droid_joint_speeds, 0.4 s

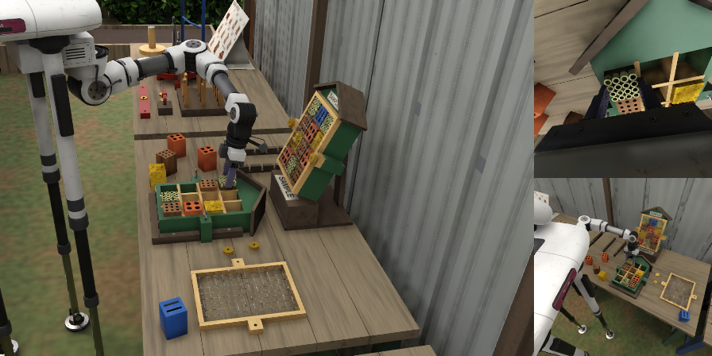R joints -8 98 99 107 74 81 -76, 543 -329 856, -18 6 -98, -34 -94 0, 50. Torso joints 618. Base. Camera -198 -1605 1730, 49 71 -51, 84 -54 6

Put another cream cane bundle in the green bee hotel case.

[0.00, -0.03, 0.04, 0.00, 0.04, -0.04, 0.00, 0.43, 0.000, 0.000, 0.000, 0.000]
